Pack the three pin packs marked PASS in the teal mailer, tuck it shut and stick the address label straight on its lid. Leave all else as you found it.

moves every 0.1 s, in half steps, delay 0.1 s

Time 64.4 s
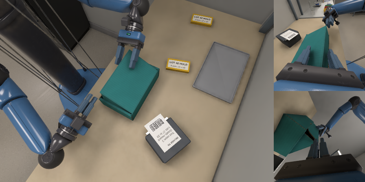C567 R454634302550500587432437539009e378607310 L481637333472543414413527542058e425609417

R500486496 L490524506502500499500
R500486496 L488530507507500508500
L484532509515500519500
R503496501 L484532509523500528500
R504500500 L485532511526502534500
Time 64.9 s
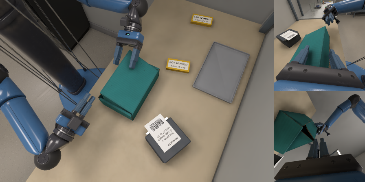C567 R453631302550500587432437539009e377607311 L480638334471542414412524541067e424609418

L482538513528502537500
L476544514527502535500
L469552518527502531507
L462558522529502532500
R503500501 L504502500499500498514
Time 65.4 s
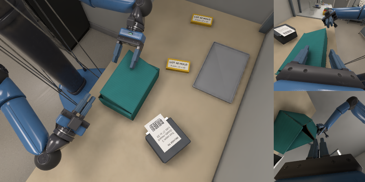C567 R453631301550500587432437539009e378607311 L479636334464542416410507542069e428608416

hold
L503500498507502505504
L498502501
hold
hold
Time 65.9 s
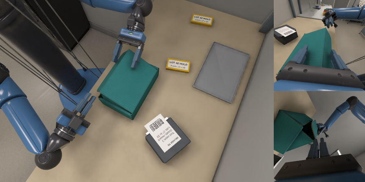C567 R453631302550500587432437539009e377607311 L480636334465541416410509542070e427609417

hold
L503498498504500500491
L506494494508500498500
L508494493507500496500
L509496492507500496496
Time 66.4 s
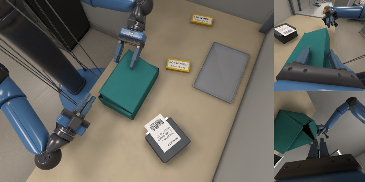C567 R453631302550500587432437539009e377607311 L480635334465545418410508543061e428609416

L509498492504500495500
L509502495499500494495
hold
L503504498497500495496
L505504497497498495500
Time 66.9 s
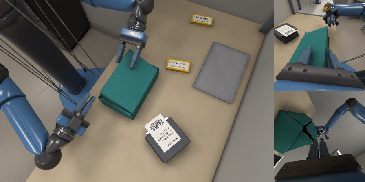C567 R453631302550500587432437539009e377607311 L482635333466547419411510544052e430608415

L503504498497498495500
hold
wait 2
L505502497498500497500
L503506498493500492500
L502510499491498489500
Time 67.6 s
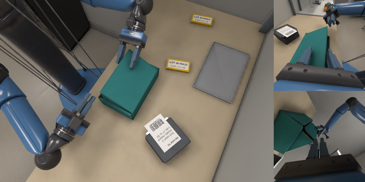C567 R453631302550500587432437539009e377607311 L481636333467547418411513544050e429608415

L502512499491498489500
L502512499494498490500
L502512499494498490500
L500512500492498491500
L500510500493498492500
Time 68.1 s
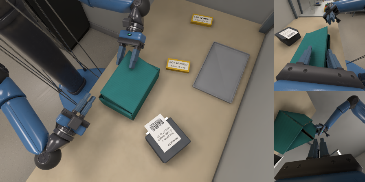C567 R453631302550500587432437539009e377607311 L481638334471545415413524542050e426609417

L500510500496498493500
L500512500496498493500
L498512501497500495500
L498512501497500495500
L498510501
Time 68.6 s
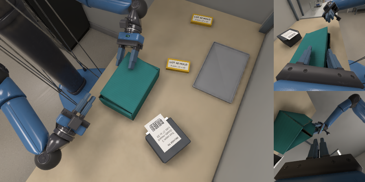C567 R453631302550500587432437539009e377607311 L480641334474542413414531541051e423609418

hold
hold
L500502500501498502515
L500504500505498509500
L498506501509500516500
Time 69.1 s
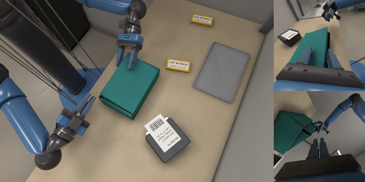C567 R453631302550500587432437539009e377607311 L480642334474542413414531540052e423609419

L497508502512500521500
L495508503517500525500
L495508503516500523500
L495508503509500516500
L495510503503502505500
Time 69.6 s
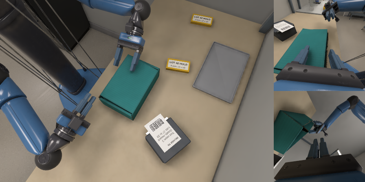C567 R453632302550500587432437539009e377607311 L479643335466546418410510543066e426609417

R502500499501502502528 L496512505497500495500
R509502495506506503500 L495514503496500493500
R517506490511512507500 L497516502497500495500
R527508482517520513500 L500516500
R533510477521524516500 L500516500
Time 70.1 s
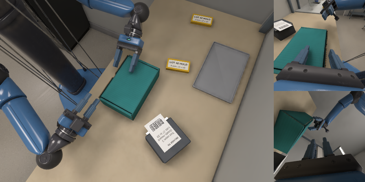C567 R456632300556497583438432539032e378607311 L478647335467545417411514543066e426609417

R533512477523524517500 L500510500
R532510475523526517500 L500506500502500499480
R533510472522526515500 L503506498501500497500
R533512472522526515500 L507506496498500497500
R533512472522526518500 L510506494498500497500
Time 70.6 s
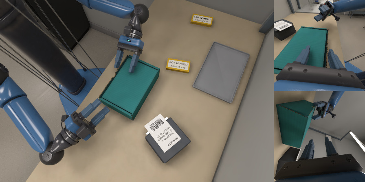C567 R465635293574491566458416535037e377607311 L478648335468545417411516543054e426609417

R533514472522524518500 L512506493500498496500
R534512471523524517500 L512506493
R536514470523526517500
R535514473523526517500
R535516476522526518500 L505506497502498499518
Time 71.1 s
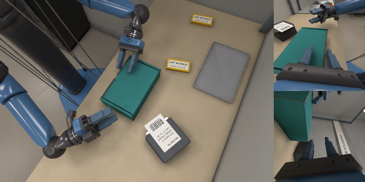C567 R474639286589492545480405522037e376607314 L479648335468544416412518543048e426609417

R535516476522526518500 L503504498503498501500
R537514476522526515500 L502504499
R539516480522526515500 L498502501502500503500
R538516483522524518500 L497502502503500505500
R536516486522524518500 L495500503503500505500
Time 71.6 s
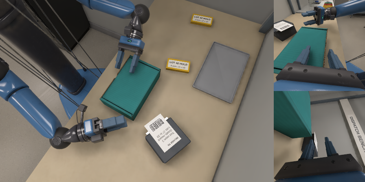C567 R484643280598499522499400504037e375608317 L479648335468545417411516543065e426609417

R536514491521526516500 L493498504505500504500
R534512495519522512500
R526510497515516510500 L498496501
R515506498 L500480500
R504502500501502502500 L503462498500498500460
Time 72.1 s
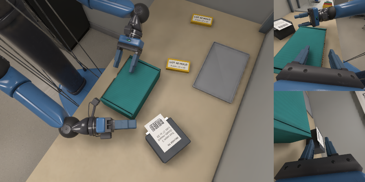C567 R492646278599510504510401486037e375608319 L478646335467546418411513543066e425609417

L519456496501492502460
L538456494503486505460
L561464490507478508500
L576472489509474508460
L581478488509472508460
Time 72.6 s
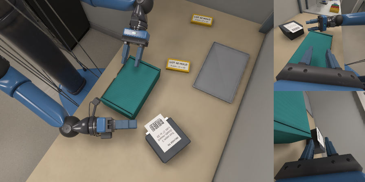C567 R492646278599510504510401486037e375608319 L488636334476548416405508532037e428609416

L578480488508470507470
R500500500 L566482490506474506500
L549484493506482506500
L526492497504490502500
hold
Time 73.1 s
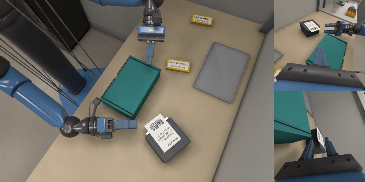C567 R492647278599510504510401486037e375608319 L506631331491552415401500511000e437607412

hold
hold
hold
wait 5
R517500502
R533502502501502502500
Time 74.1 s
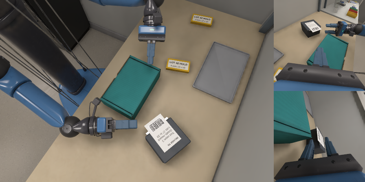C567 R493647278599510504510401486037e375608319 L506631331492553415401501510000e438607412

R538504502
R535504501
R531502501
R526502501
R514502501
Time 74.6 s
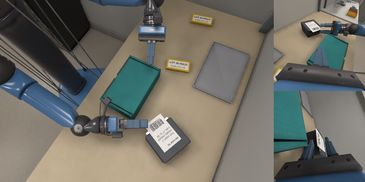C567 R502647278599510503511402486037e382607316 L506632331492553415401501510000e438607412

hold
hold
R498500501500500500462
hold
hold
hold
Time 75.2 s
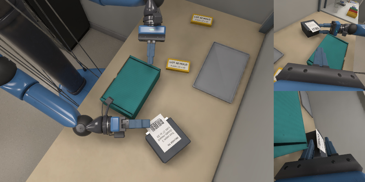C567 R503648278599510503511402486036e384606315 L506632331492553415401501510000e438607412

hold
hold
hold
hold
R500496500
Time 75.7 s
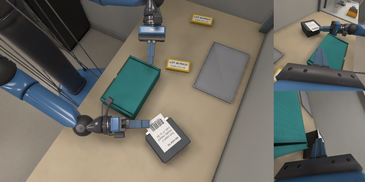C567 R503648278599510503511402486000e384606315 L506632331492553415401501510000e438607412

R500484500
R500470500
R500460500
R498454501
R498452501
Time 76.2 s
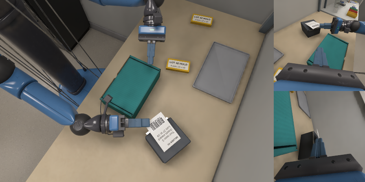C567 R504641278599511503511402486000e382607316 L506632331492553415401501510000e438607412

R500452500
R502470499
R500490500
hold
hold
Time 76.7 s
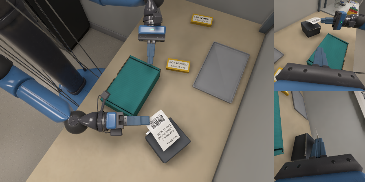C567 R504633278599511503511402486000e379607318 L506632331492553415401501510000e438607412

R484496525503494501500
R465494552504488502500
R450494574505482504500
R444492587506478506500 L498498501
R441494594507476508500
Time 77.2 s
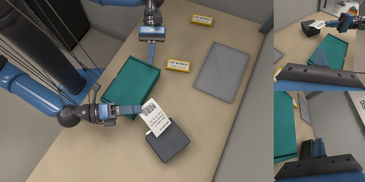C567 R495632291598513513515402484000e372609322 L506632331492553415401500510000e438607412

R440496596508474507500
R439498595508474507500
R440498589507474508500
R449498575507476508500
R459500558506480506500
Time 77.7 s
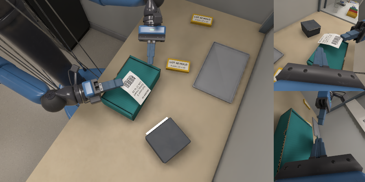C567 R479631315591519536526405482000e357609331 L506631331492552415401501510000e438607412

R478500533504488502500
hold
hold
hold
hold
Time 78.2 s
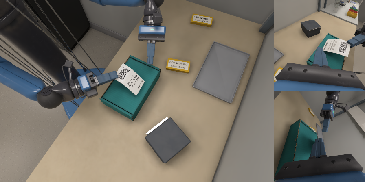C567 R475631321588520543530406482000e353608333 L506631331492553415401501510000e438607412

R498510501 L488504484
R497522502500502500500 L477508467501502502500
R496526505498504501500 L473510460
R496524505 L477508464
R497516502500502500500 L484506479
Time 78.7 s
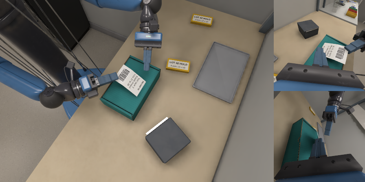C567 R474636322589520541529406483000e353608333 L502633324490553416401500511000e437607411

L494502494
hold
hold
hold
hold
